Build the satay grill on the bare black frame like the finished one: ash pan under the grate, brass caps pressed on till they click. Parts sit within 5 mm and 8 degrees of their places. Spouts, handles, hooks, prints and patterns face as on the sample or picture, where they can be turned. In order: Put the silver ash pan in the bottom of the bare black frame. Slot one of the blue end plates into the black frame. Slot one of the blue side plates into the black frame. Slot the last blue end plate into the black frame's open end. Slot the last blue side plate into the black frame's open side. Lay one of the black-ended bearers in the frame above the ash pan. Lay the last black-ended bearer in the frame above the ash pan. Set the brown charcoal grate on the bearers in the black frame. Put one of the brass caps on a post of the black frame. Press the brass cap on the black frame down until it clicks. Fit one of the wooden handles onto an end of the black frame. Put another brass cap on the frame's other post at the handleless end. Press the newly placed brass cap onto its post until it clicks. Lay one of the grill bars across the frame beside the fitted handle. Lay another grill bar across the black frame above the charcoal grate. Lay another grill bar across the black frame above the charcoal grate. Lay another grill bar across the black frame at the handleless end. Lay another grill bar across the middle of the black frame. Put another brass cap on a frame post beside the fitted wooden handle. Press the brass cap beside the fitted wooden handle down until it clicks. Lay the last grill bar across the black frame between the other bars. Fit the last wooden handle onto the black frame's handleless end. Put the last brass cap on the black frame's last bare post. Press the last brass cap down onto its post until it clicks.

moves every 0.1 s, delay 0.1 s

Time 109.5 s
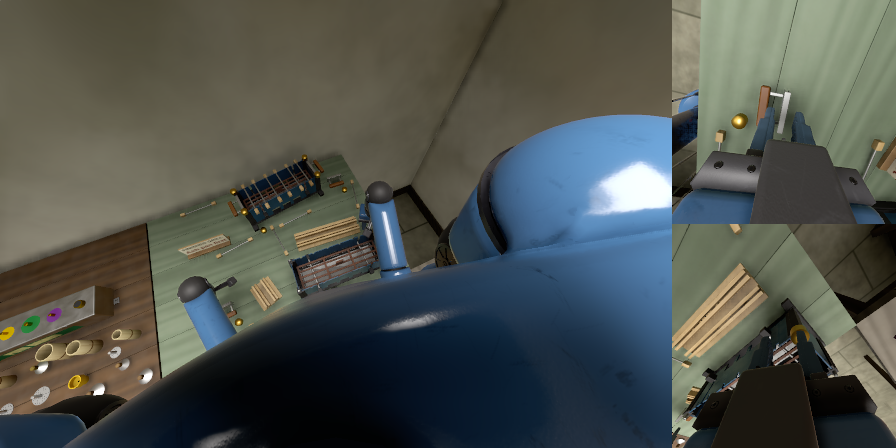C564 R535694339503600500599498485036e548650262 L394716269482598490452500588027e456649215

R501495500
R503493499
R511495497
R517499496
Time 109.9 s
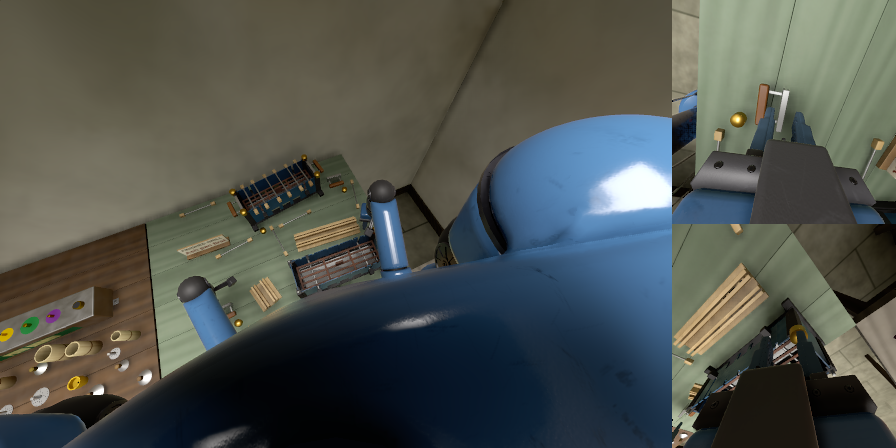C564 R536693337500600500599499485036e547650260 L393716268481598489452500588027e455649213

R513506497
R505512500
R501513501
R500511501
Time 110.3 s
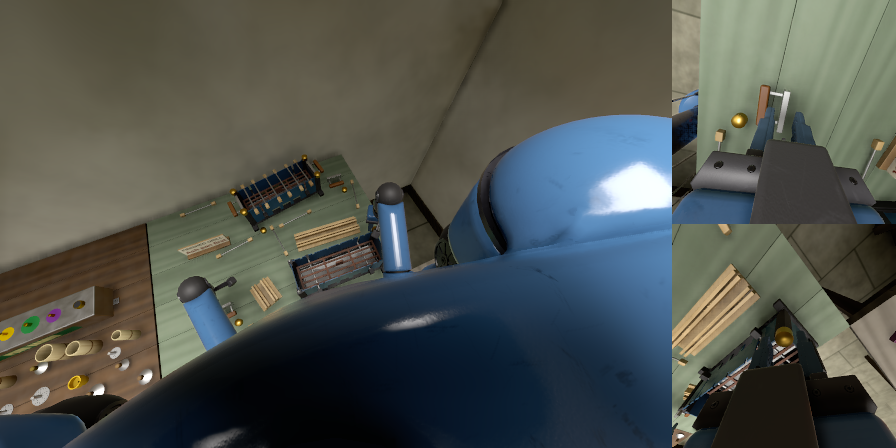C564 R541695337500600500599500485036e547650259 L393716268481598490452500588027e455649214

R499506500
hold
hold
R500500500500500500464
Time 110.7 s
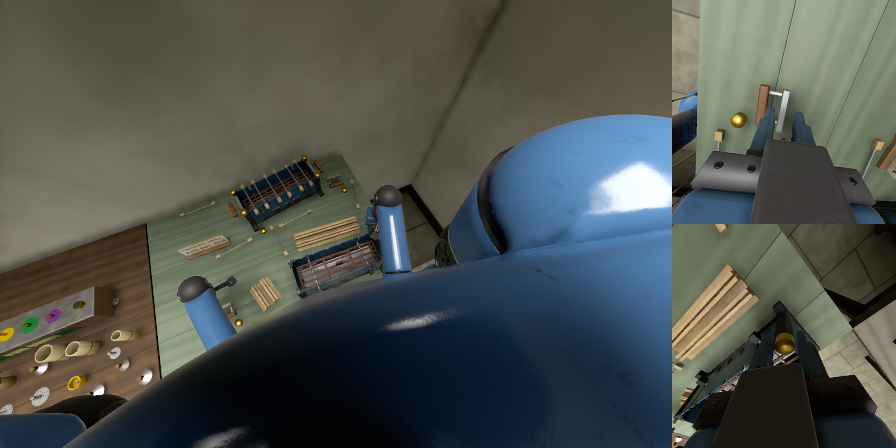C564 R541698337500600500599500485036e547650258 L393716268481598489452500588027e455649213

R500500500
hold
hold
hold
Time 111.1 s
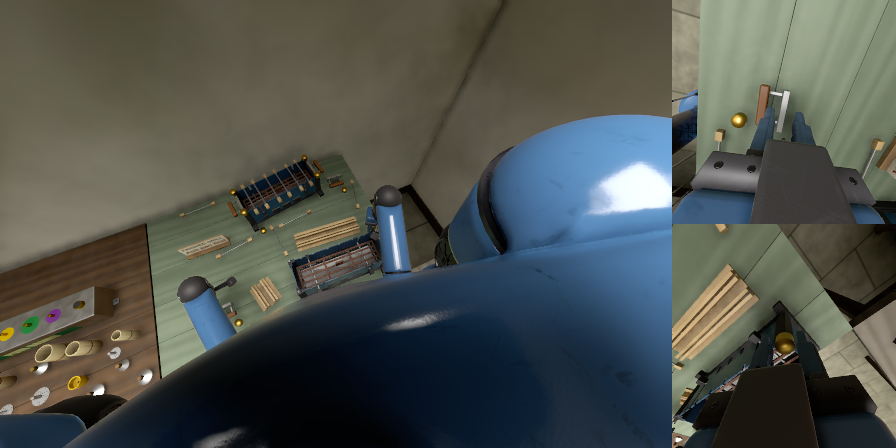C564 R540698337500600500599500485034e547650258 L393716268481598489452500588027e455649213

hold
hold
R500499500
R500498500
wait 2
R500500500
hold
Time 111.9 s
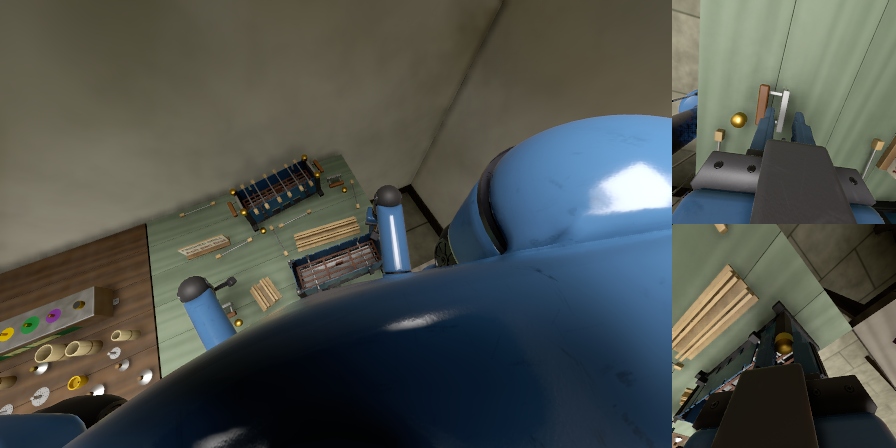C564 R541698337500600500599500485026e547650258 L393716268481598489452500588027e455649213

hold
hold
R500500500500500500510 L500508500
L501517500501500500500
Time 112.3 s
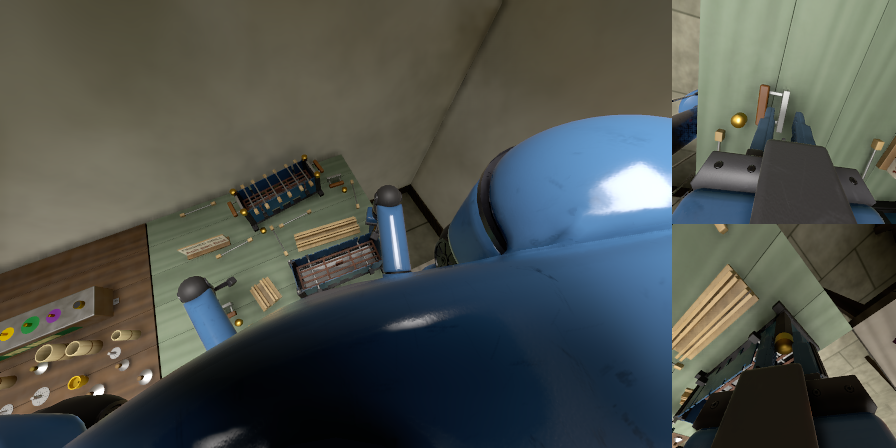C564 R541698337500600500599500485026e547650258 L393717268481598490452500588027e455649213

L501522500
L500522499
L500518500
L500513500
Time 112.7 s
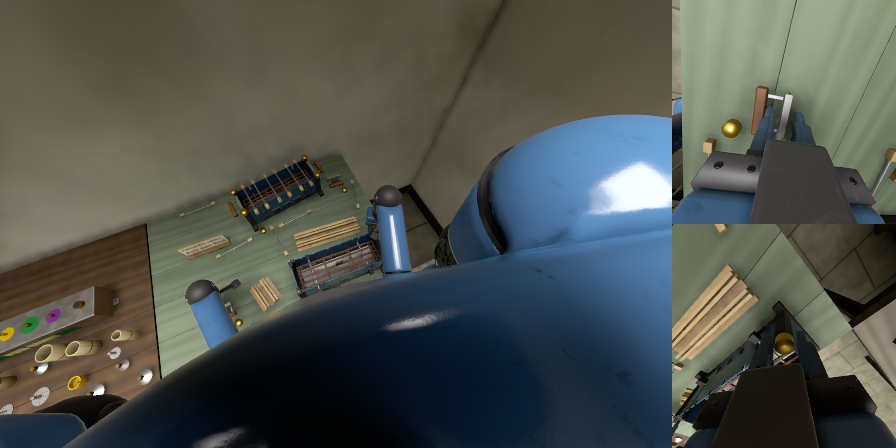C564 R541698337500600500599500485036e547650258 L394726268482598490452500588027e455650214

L500506500
hold
hold
L500500500500500500473
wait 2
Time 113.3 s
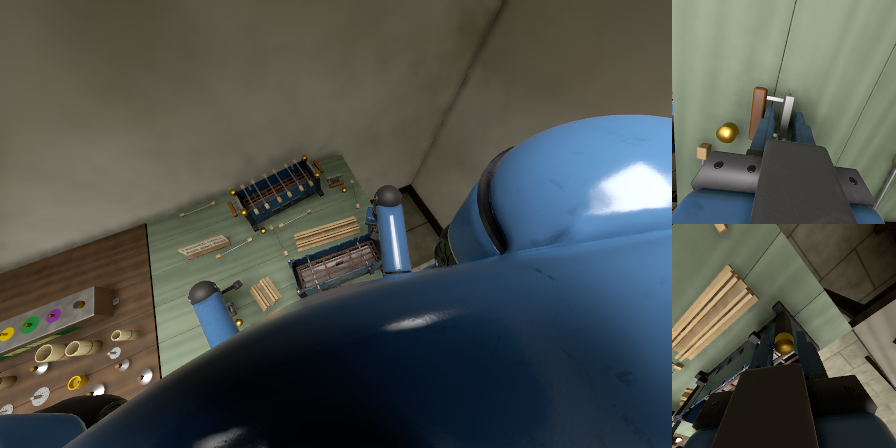C564 R541698337500600500599500485036e547650258 L394729268481598490452500588027e454650215

hold
hold
hold
hold
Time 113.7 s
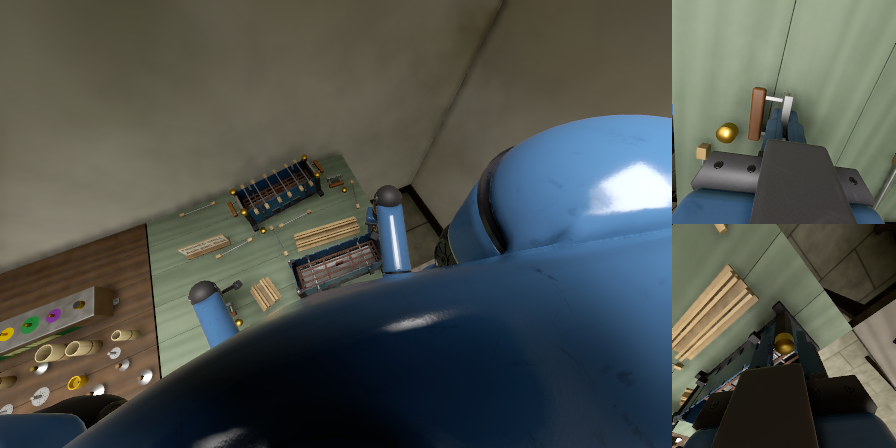C564 R541698337500600500599500485036e547650258 L394729268481598490452500588010e454650215

hold
R500489500 L502488501500501500500
R499479502501500500500 L505477502500503500500
R494480516502500500500 L512472504500509500500
R488487531503499500500 L520472506500515500500
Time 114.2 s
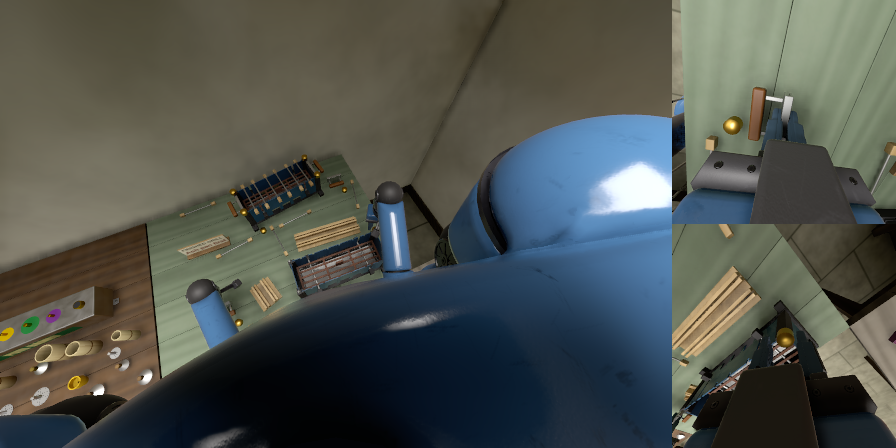C564 R540692338500600501599500485036e547650259 L395722269481598491456499590010e455649213

R484496541504498500500 L525476509500517500500
R482504545505498499500 L526480510499518499500
R481508546505498499500 L525483510499518499500
R482509546505498500500 L525485509500518499500
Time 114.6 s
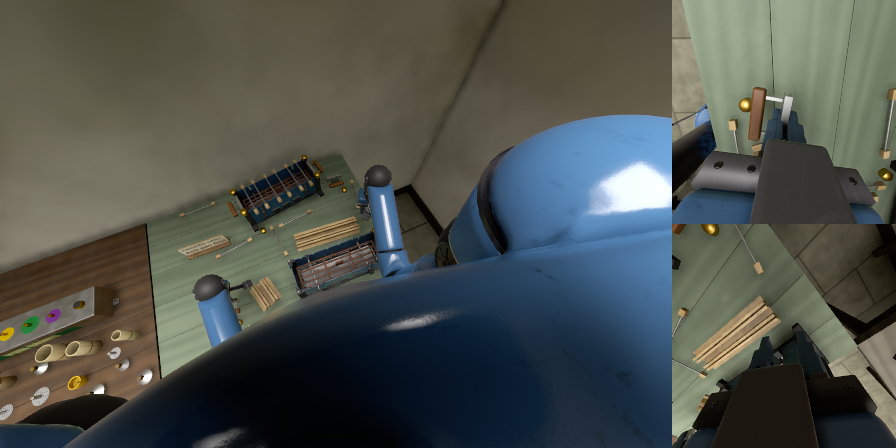C564 R533692357501600507599500488036e545650273 L406712272479598496481500598010e457648206

R482510545506498500500 L525487508500518500500
R482510545506498500500 L526487508500518500500
R482510545506498500500 L526487509500518499500
R482511546506498499500 L526488509500518499500
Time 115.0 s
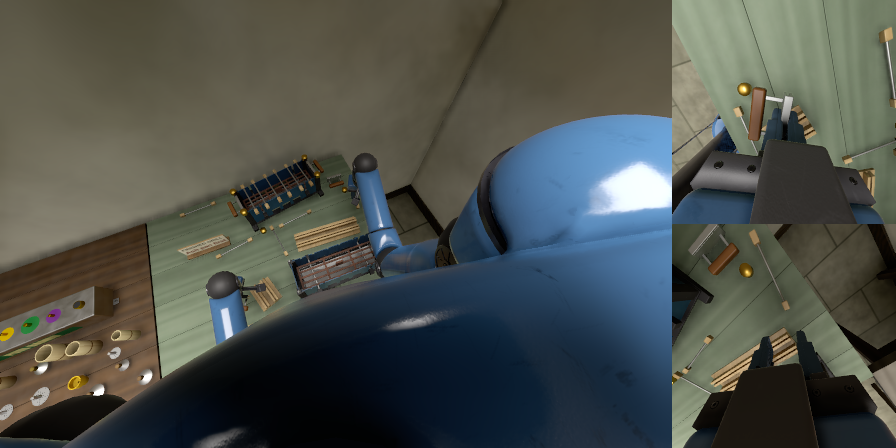C564 R525696377501599515600500491036e542647289 L417706277479598502509500600010e456647201

R482511546505498499500 L526489510500518500500
R482511544505499500500 L526489510500518500500
R484509539505499500500 L525490509500518499500
R487508533505498500500 L526490508500518499500
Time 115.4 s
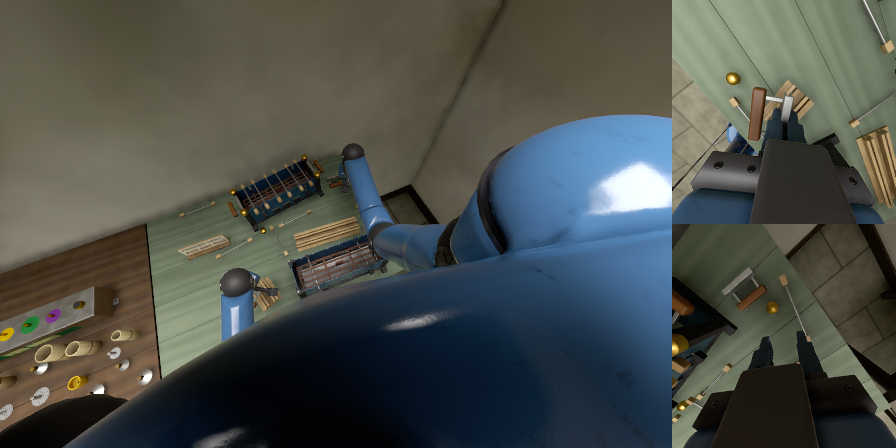C564 R517701396502598522600500493036e536641305 L429701281480598507536500593010e453647197

R491505524 L526490508500518500500
R495503515502499500500 L526490508500518500500
R498502507 L527490509500518499500
L527491509500518499500
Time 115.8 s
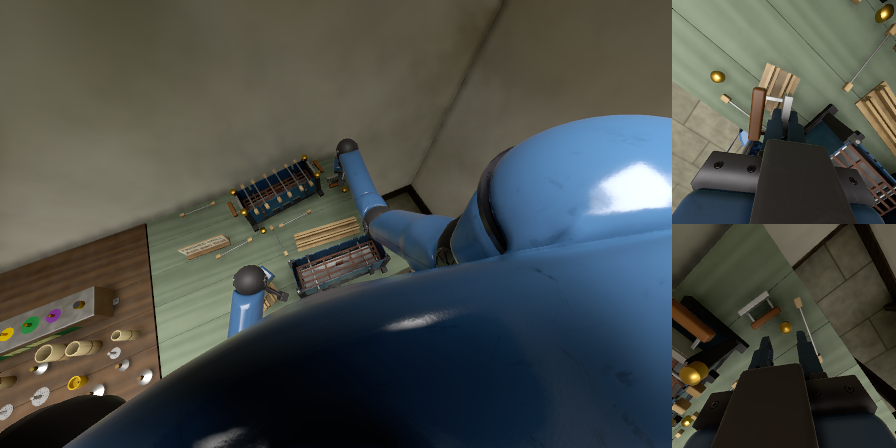C564 R513703406501597526600500495036e533636314 L441696284483598512561500580010e448647197

R500500500 L526491509500518500500
L526492509500518500500
L526493509500518500500
L526495509500518500500
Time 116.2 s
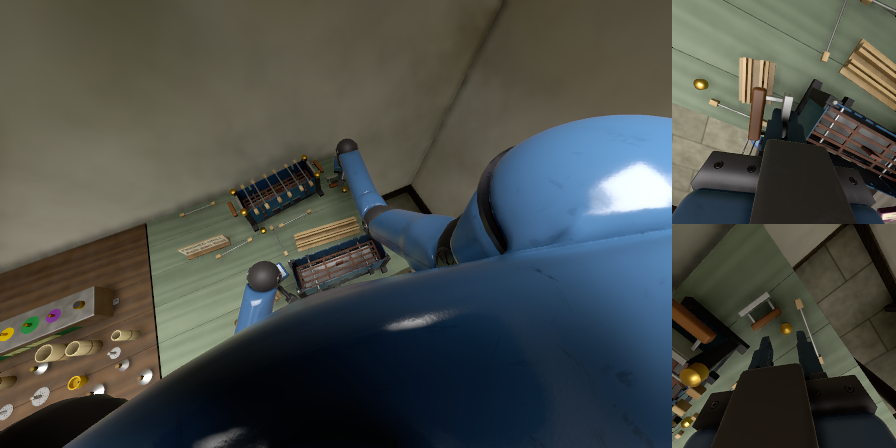C564 R513704406501597526600500495036e533635315 L452693289487598517580500560010e445648201

L524497508500517499500
L521500506500514499500
L514505504500509500500
L508508502500505500500
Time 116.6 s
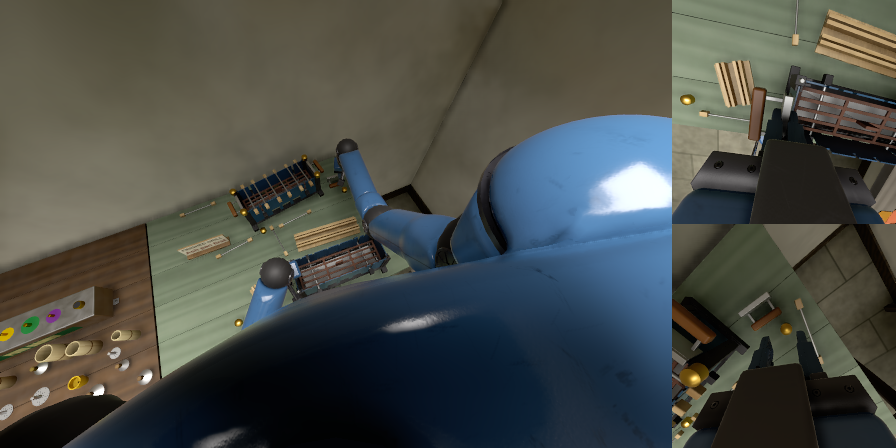C564 R513704406501597526600500495036e533635315 L462692292492598519592500539010e444648205

L503505501500503500500
hold
hold
hold
hold
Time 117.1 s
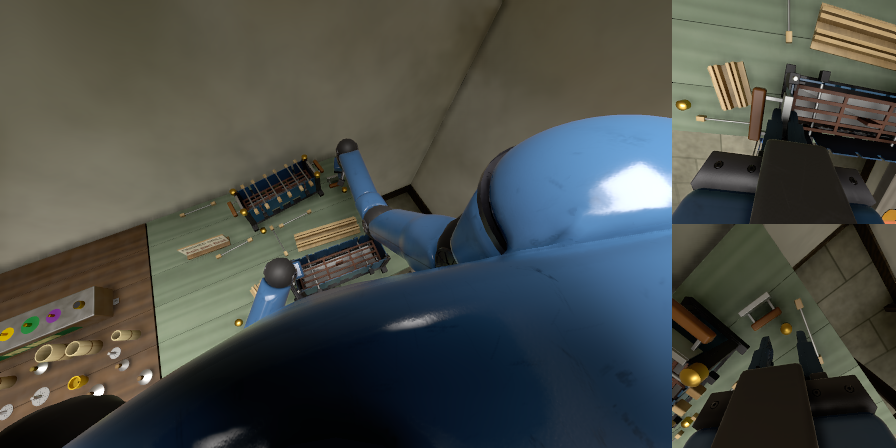C564 R513704406501597526600500495036e533635315 L463694292492598519593500536010e444649206

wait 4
R500499499
hold
hold
hold
L502500500
L504501501
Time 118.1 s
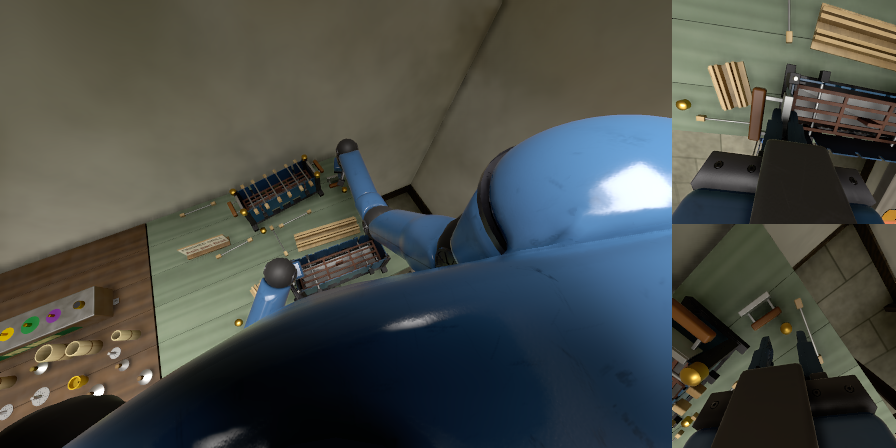C564 R513703406501597526600500495036e533636315 L463694292492598519593500536010e443649206

L504502502
L504502501
L502502500
L501503500
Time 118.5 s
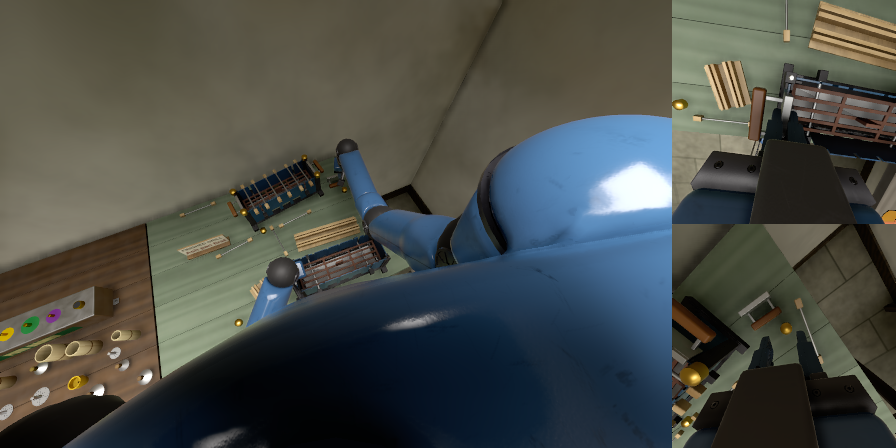C564 R513704406501597526600500495036e533636315 L465695293492598519593500536010e443649207

L500503500
L500503500
L500503500
L500504500
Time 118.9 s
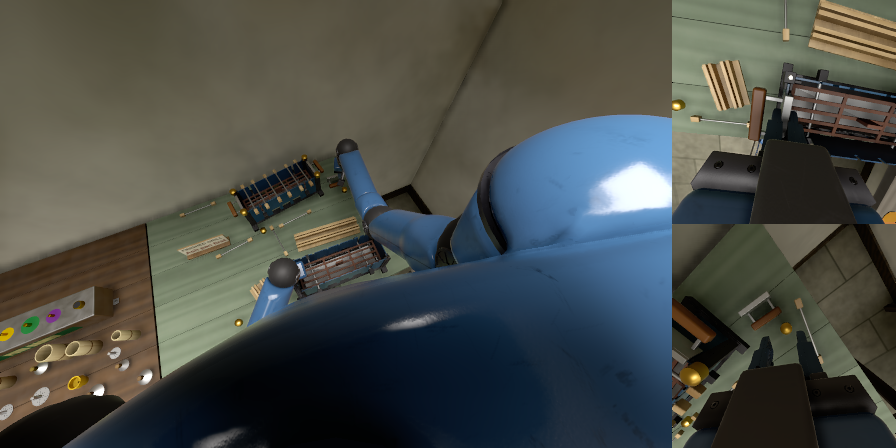C564 R513703406501597526600500495036e533636315 L465697293492598519593500536010e443649207

L500505499
L500505499
L500505500
L500505500
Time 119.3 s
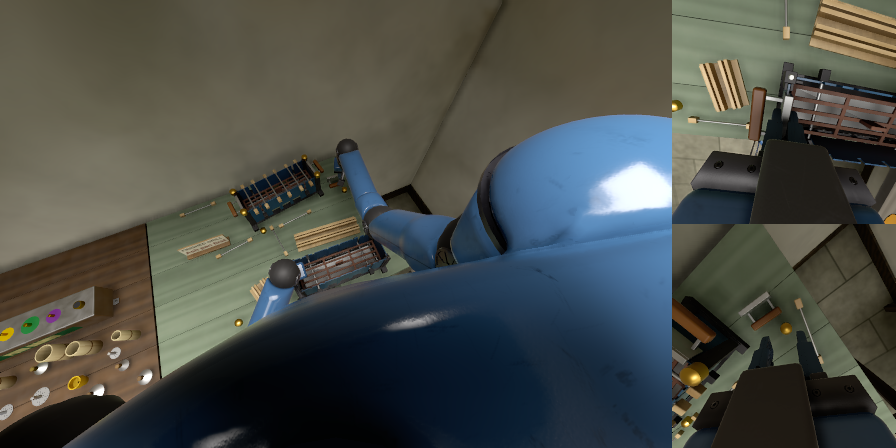C564 R513704406501597526600500495036e533636315 L465699293492598519593500536010e443649206

L500505500
L500505500
L500505500
L500505499
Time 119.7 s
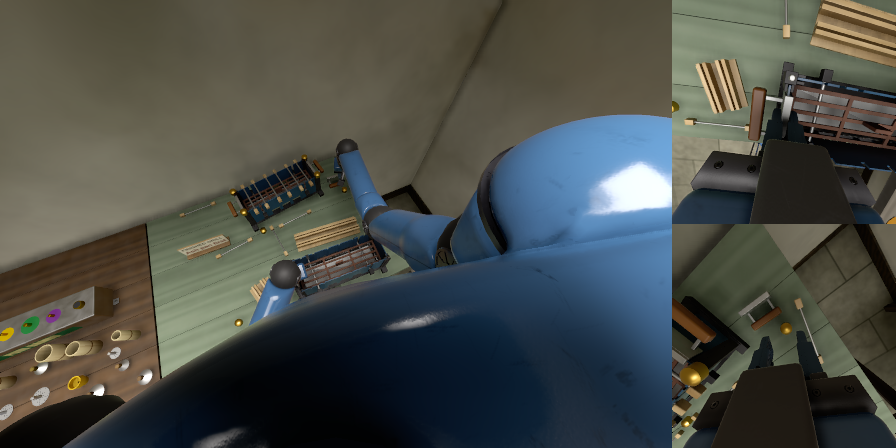C564 R513703406501597526600500495036e533636315 L465701293492598519593500536010e443649206

L500505499
L500503500
hold
hold
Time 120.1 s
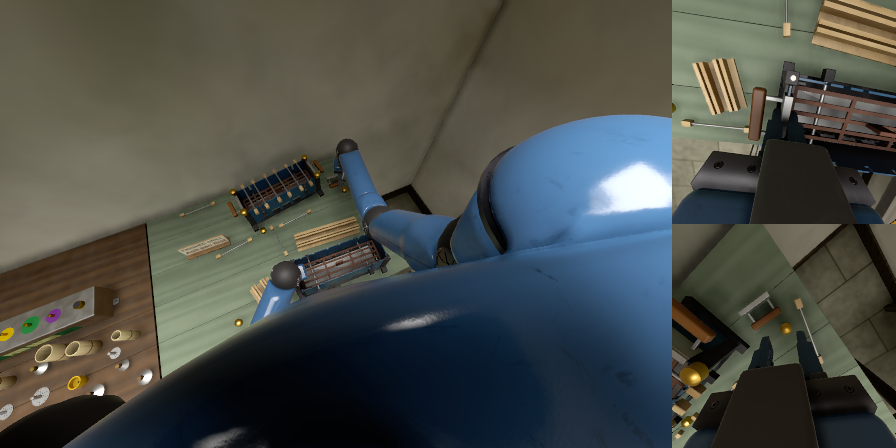C564 R513703406501597526600500495036e533636315 L465703293492598519593500536010e443649206

L500501500500500500510
L500501500500500500509
hold
hold
hold
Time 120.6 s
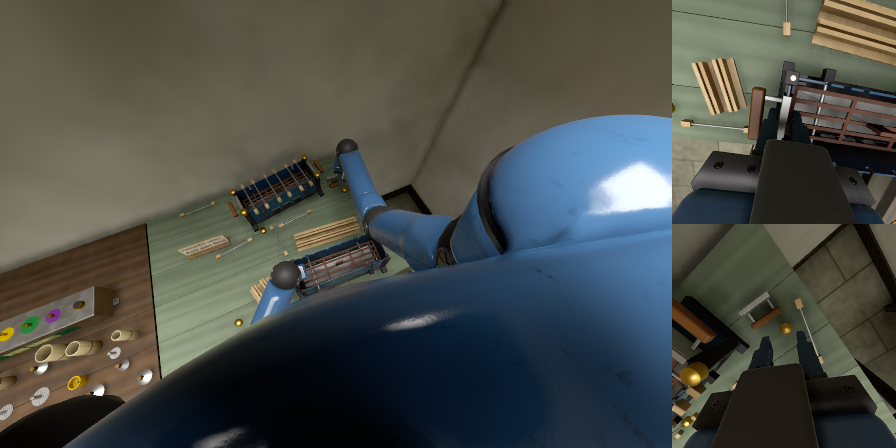C564 R513704406501597526600500495036e533636315 L465704293492598519593500536019e443649206

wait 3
R500505499500501500500 L500488499
R501509499 L499476501500500500511
R501506499 L494470510500499500500
L489471521499497500500
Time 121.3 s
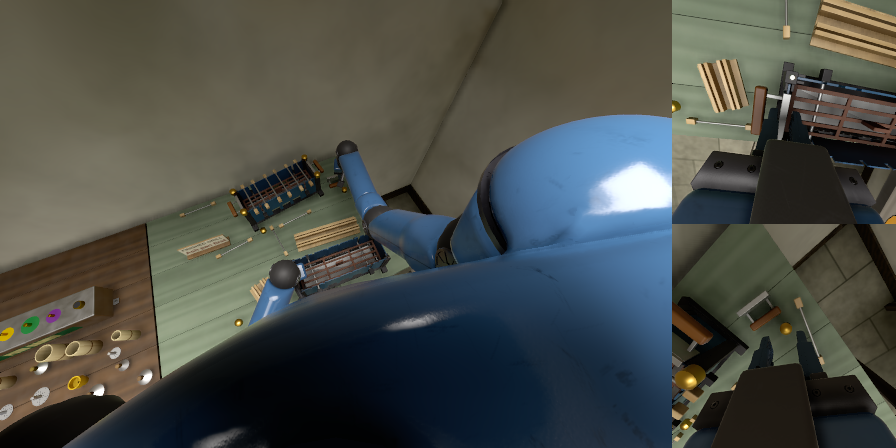C564 R513706406502597526600500494036e533635315 L465698293492598520593500536019e443649207

L482484533499495500500
L477499542499494500500
L475508545499494499500
L475511545499494499500
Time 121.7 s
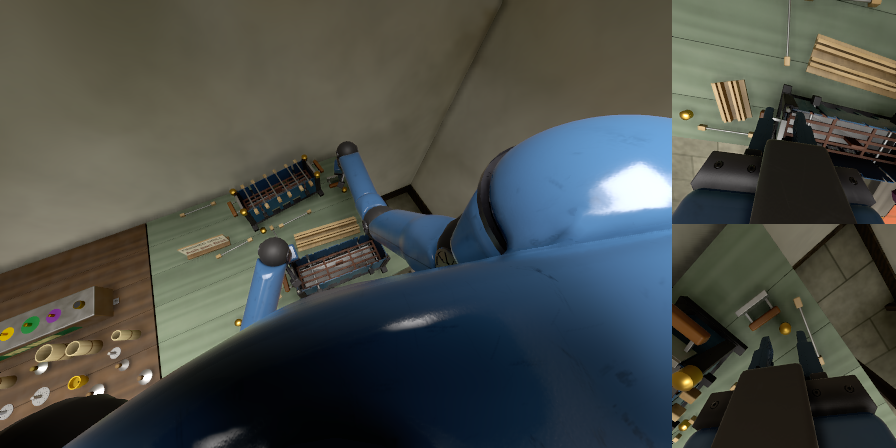C564 R513706406502597526600500494036e533636315 L457691307492598518591500542030e448650219

L476514544500494500500
L477516542500494500500
L479518537500495500500
L483518531500496500500
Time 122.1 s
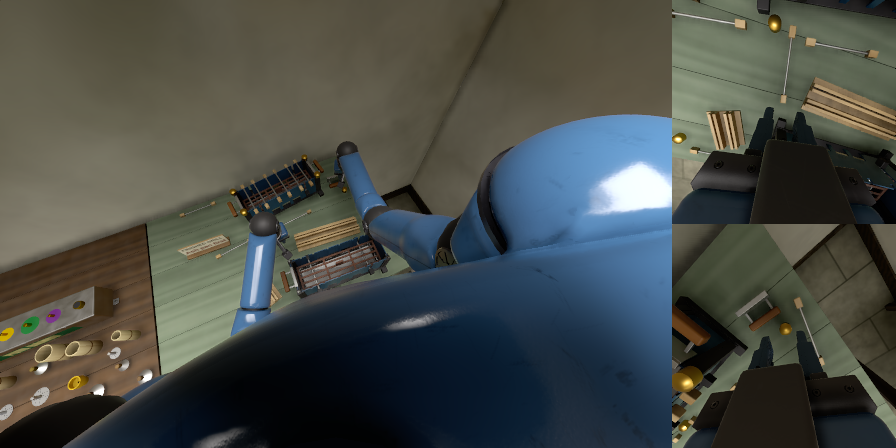C564 R513706406502597526600500494036e533636314 L447698326491598515586500550030e449649237

L489516520
L495513511500499500500
L499508504
L500502500
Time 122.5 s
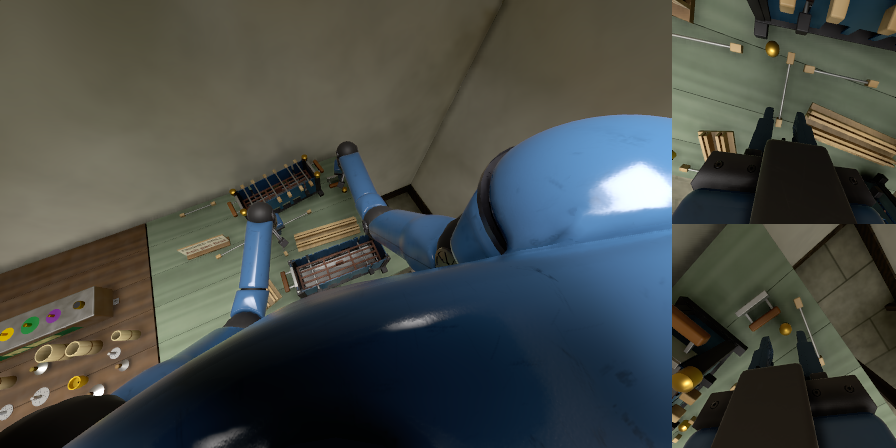C564 R513706406502597526600500494036e533636314 L441705336491599514584500554030e448646247

hold
hold
R500501500 L500501500
R500505500e500506499 L500505500e500506499
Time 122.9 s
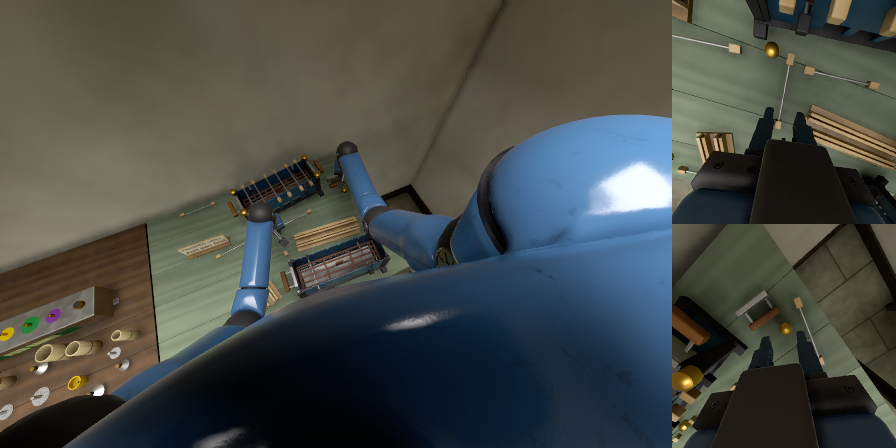C564 R513706406502597526600500494036e533636315 L441705336491599514584500554030e448646248

R500513500e500514499 L500513500e500514499
R500519500e500520499 L500519500e500520499
R500520500e500521499 L500520500e500521500
R500516500e500518499 L500516500e500518500
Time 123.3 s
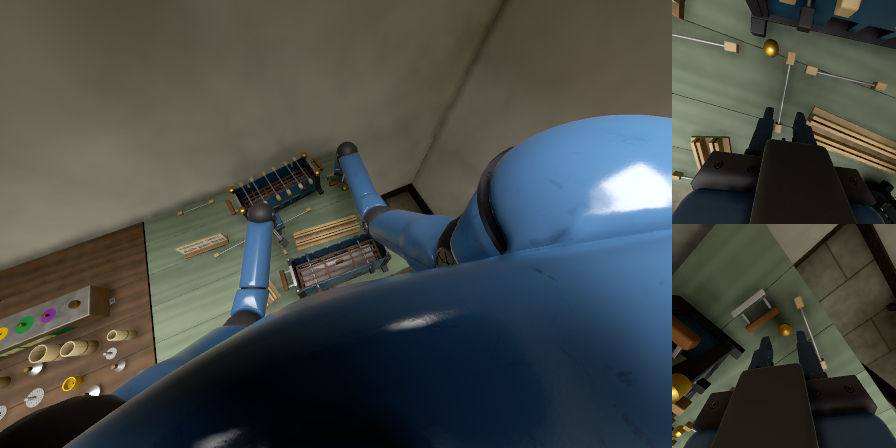C564 R513706406502597526600500494036e533636315 L441706336491599515584500554030e448646248

R500508500e500510499 L500508500e500510500
hold
hold
hold
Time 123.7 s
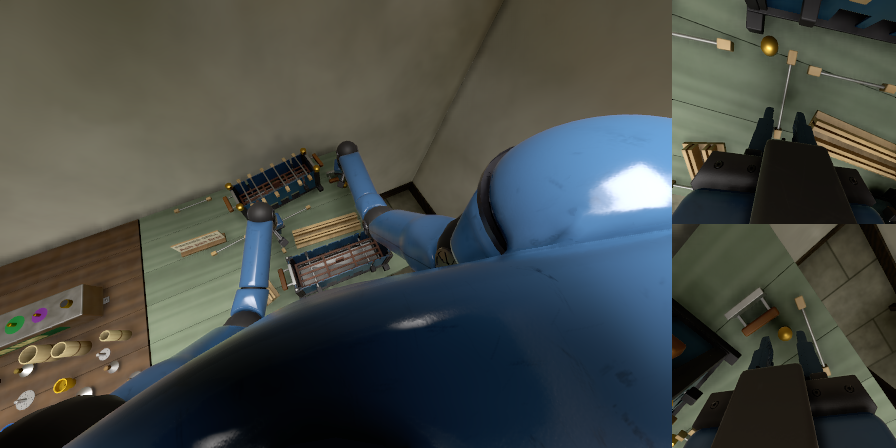C564 R513706406502597526600500494036e533636314 L441705336491599514584500554030e448646247

hold
R500510500
R500519500
R500523500
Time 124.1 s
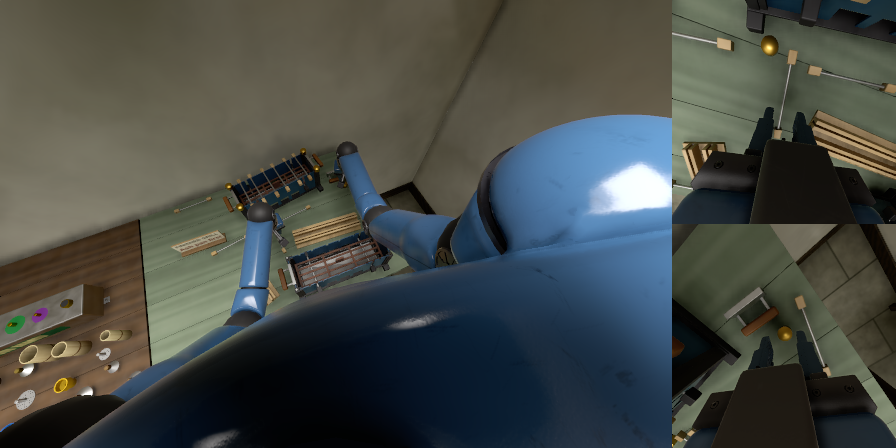C564 R513708406502597526600500494036e533635315 L441705336491599515584500554030e448646248

R500524500
R500520500
R500514499
R500506500
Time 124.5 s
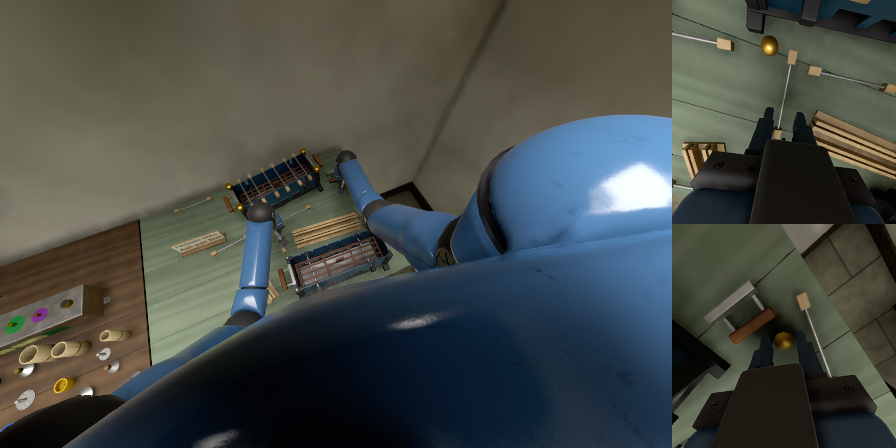C564 R513718406502597526600500494036e532633318 L441705336491599514584500554030e448646248

R500502500500501501500
hold
R500499499500500500464
hold
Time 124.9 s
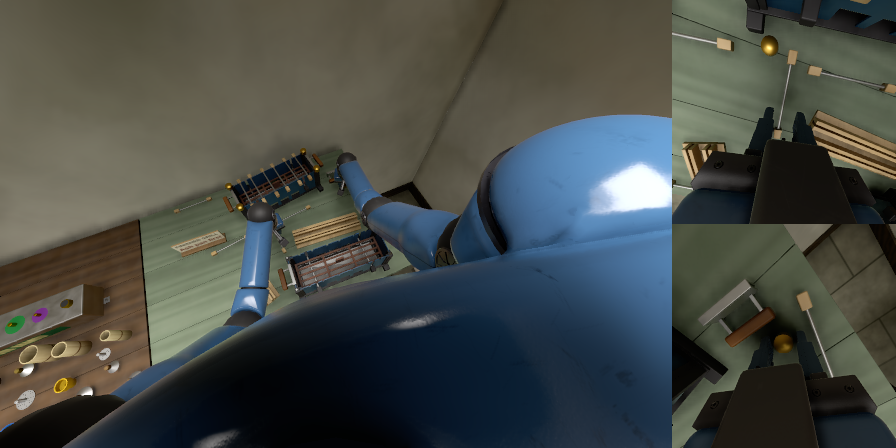C564 R513720406501597526600501494036e532632319 L441705336491599514584500554030e448646248

hold
R500500500
hold
hold
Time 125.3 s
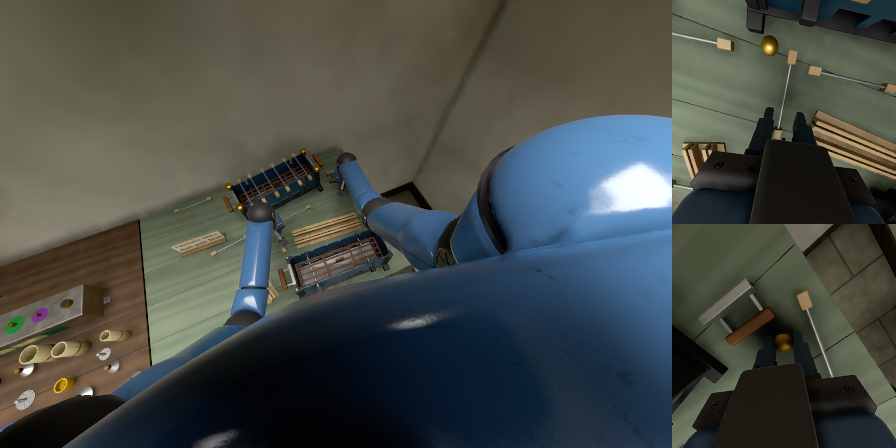C564 R513719406501597526600500494026e532632319 L441705336491599514584500554030e448646248

hold
hold
R500489500
R500476499
R502463493500502500500
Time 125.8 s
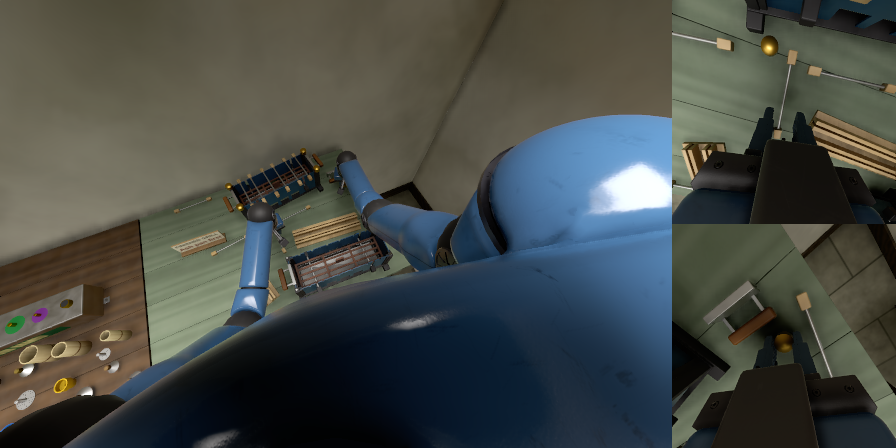C564 R513716406501597526600500494026e532633318 L441705336491599514584500554030e448646247

R505456486500504500500
R510456477500508500500
R513460469500511500500
R515466463500513500500
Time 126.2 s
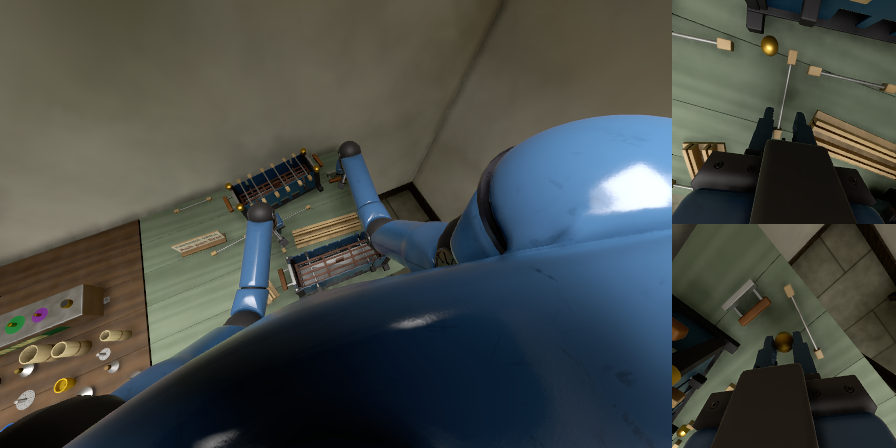C564 R516698398503596526599501485026e535640308 L441705336491599514584500554030e448646248

R517472458499514499500
R519477455499516499500
R519481453500517500500
R519485452500517500500
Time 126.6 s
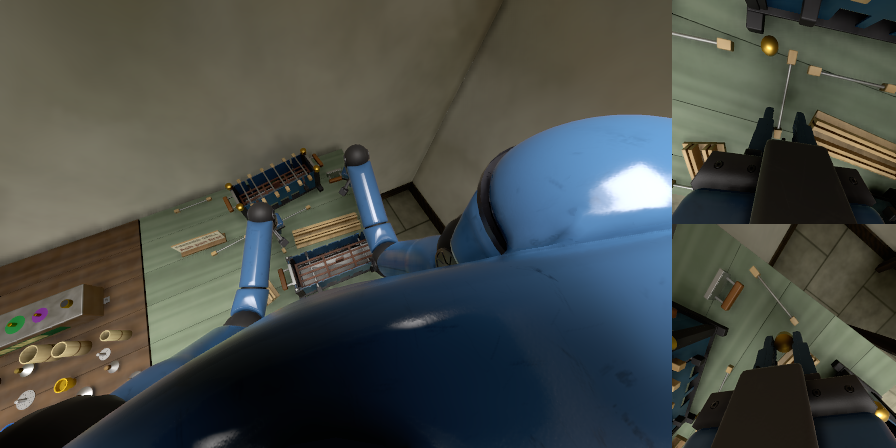C564 R524686379509596525593501463026e539646292 L441705336491599514584500554030e448646248

R519487451499517500500
R520489451499517499500
R520491451499517499500
R520492450499517500500
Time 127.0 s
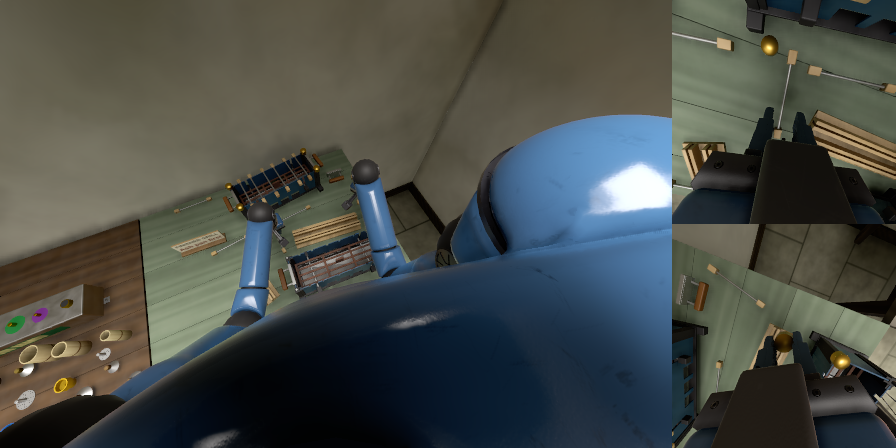C564 R532680358515596522581501441026e544650275 L441705336491599514584500554030e448646248

R520492450500517500500
R520493450500518499500
R520495449499518499500
R520498449499517500500
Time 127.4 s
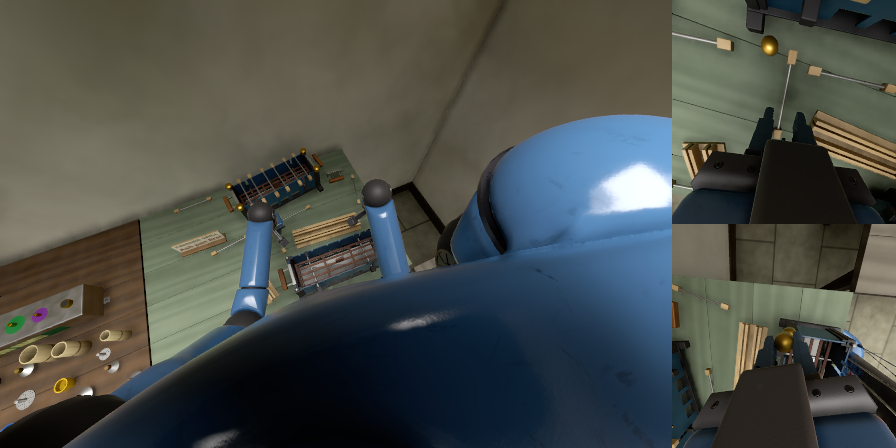C564 R541676336520596517562501422026e549649257 L441705336491599514584500554030e448646248

R520500450500517500500
R518504455500516500500
R515509463499513500500
R509512476499508500500
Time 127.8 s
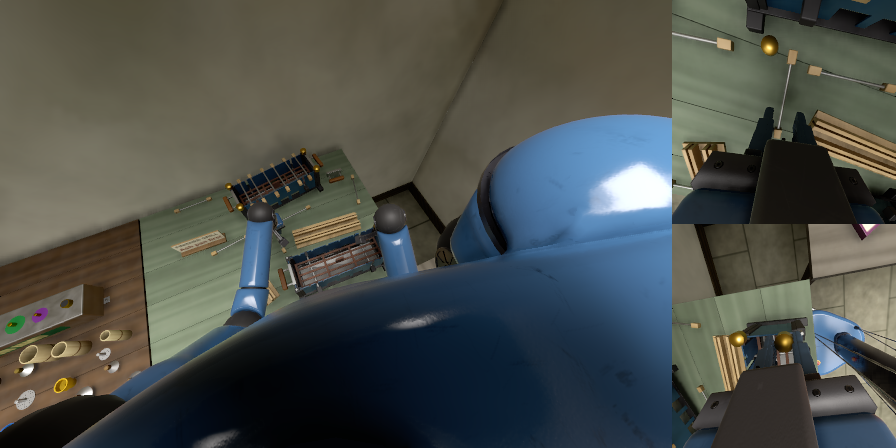C564 R549677315523597511541501409026e554644236 L441705336491599515584500554030e448646248

R504512489500504499500
R501508497
R500503500500500500500
hold
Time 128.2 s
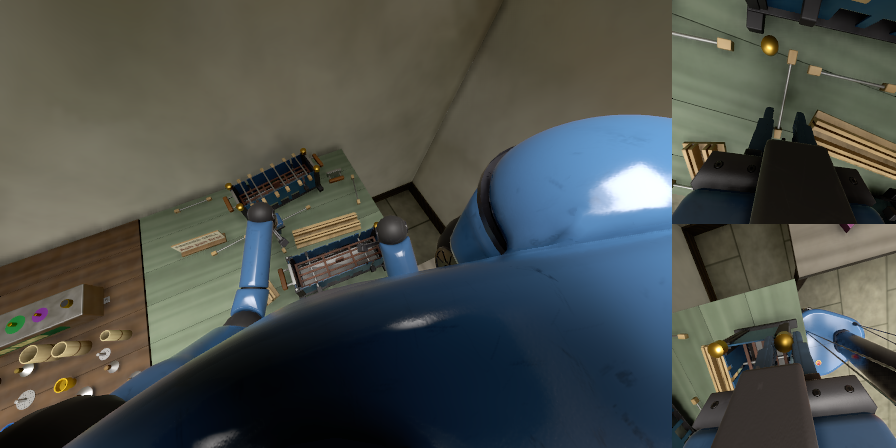C564 R551682310525596510536500407026e556641229 L441705336491599514584500554030e448646248

hold
hold
R500503499
R500506499
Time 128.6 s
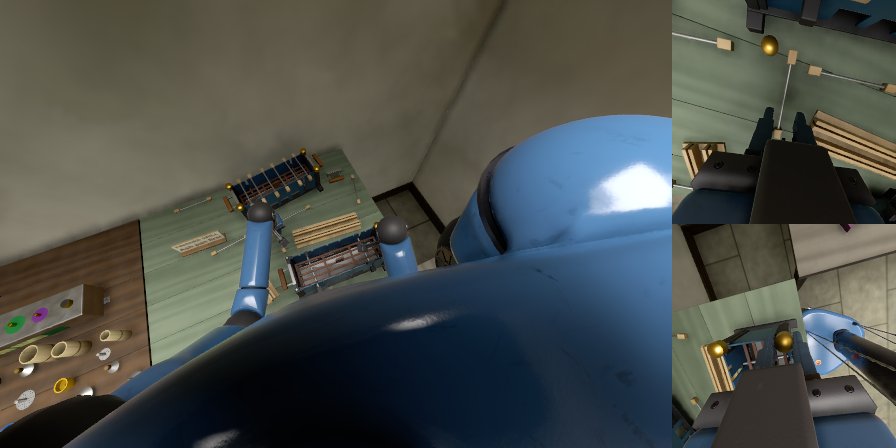C564 R551682310524596510536500407026e556641229 L441705336491599515584500554030e448646248

R500507500
R500505500
R500505500
R500505500
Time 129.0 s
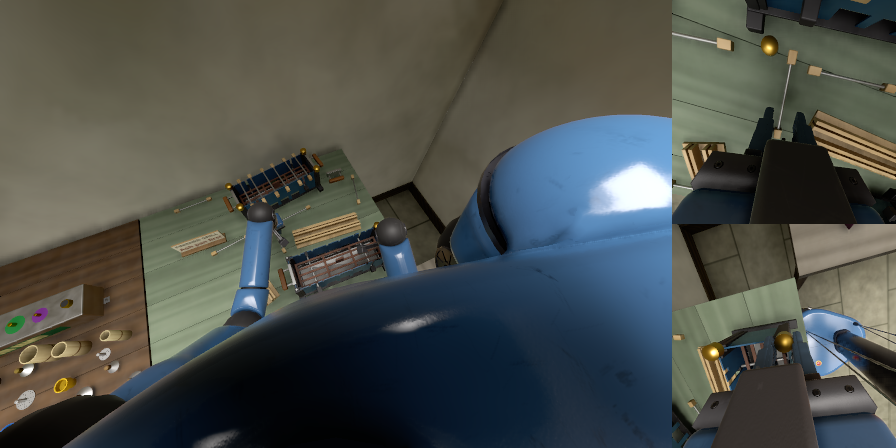C564 R551685310524596510536500407026e556641228 L441705336491599514584500554030e448646248

R500506500
R500506500500500500510
hold
hold
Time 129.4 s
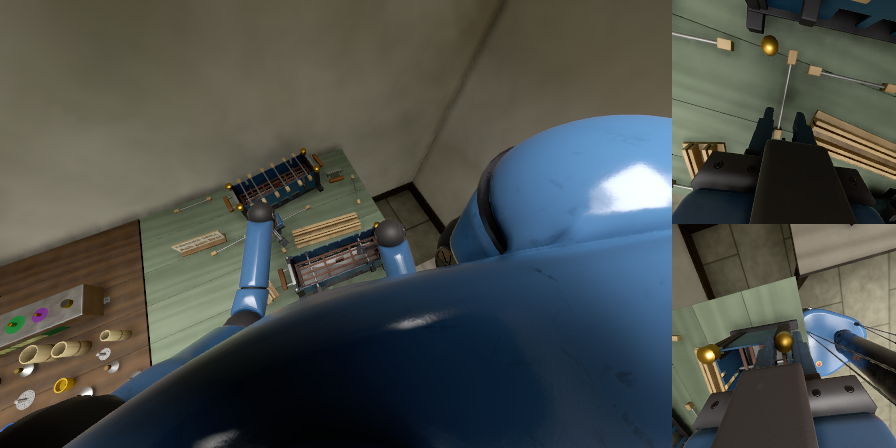C564 R551687310524596510536500407026e556640228 L441705336491599515584500554030e448646248

hold
hold
hold
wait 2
R500494499
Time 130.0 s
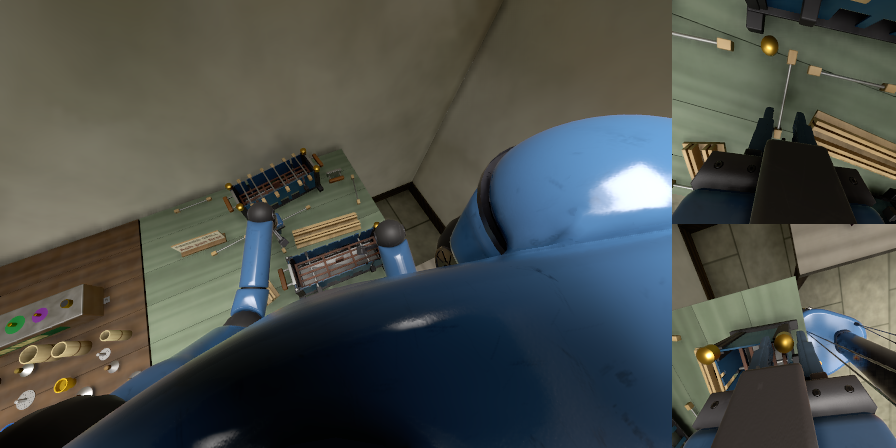C564 R551687310524597510536500407036e556640228 L441705336491599514584500554030e448646248

R500489500
R500488501
R498490503
R495494511
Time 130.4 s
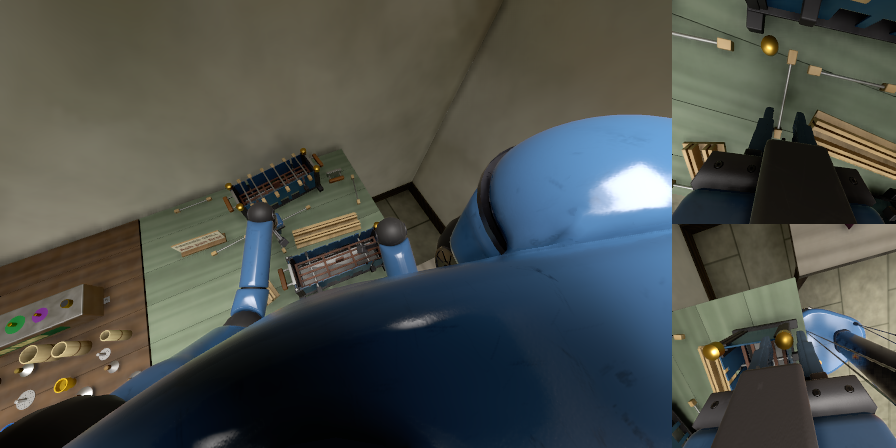C564 R551684310524597510536500407036e556641228 L441705336491599515584500554030e448646248

R494499517
R496503512
R498506504
R500508500
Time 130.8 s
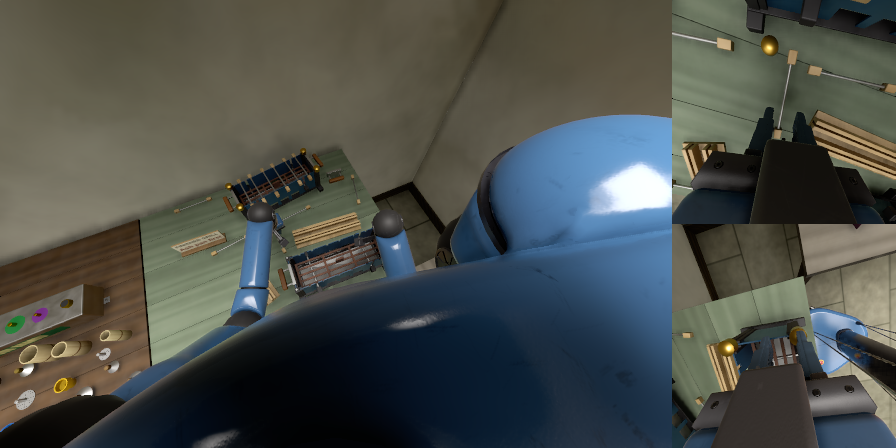C564 R549683315524597509536500407036e555643234 L441705336491599514584500554030e448646248

R500509499
R501512500
R501515500
hold
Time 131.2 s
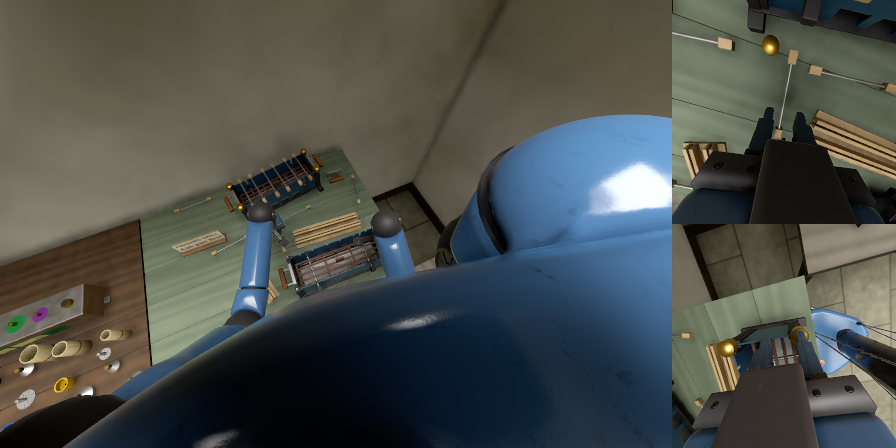C564 R549684316525596510536500407036e555644236 L441705337491598515584500554030e448646249

hold
R501515500
hold
hold
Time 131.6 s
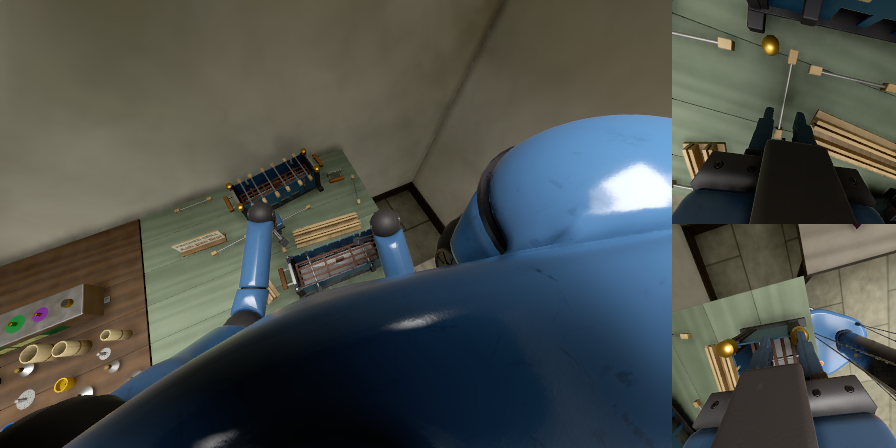C564 R549684316526596509536499407036e556644236 L441705336491599515584500554030e448646248

hold
R501507500
R501500499
R502496499
